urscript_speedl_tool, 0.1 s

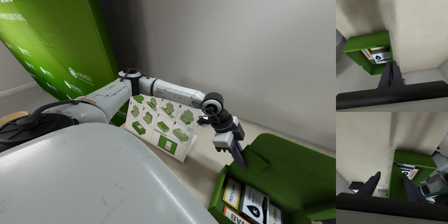R 447 412 62, -46 82 35, -57 2 -82, 76. L 274 415 181, 52 77 -37, 59 -1 81, 7. Base. Head 48 42. Camera 1364, 0 67 74, 100 0 0

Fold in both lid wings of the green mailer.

speedl(in_tool([-0.029, 0.001, 0.029, -0.04, -0.16, 0.07]), a=5) # right
rq_move(103) # right
speedl(in_tool([0.000, 0.000, 0.000, 0.00, 0.00, 0.00]), a=5) # left
rq_move(246) # left
set_base([0.000, 0.000, 0.00])
set_head([0.00, 0.00])
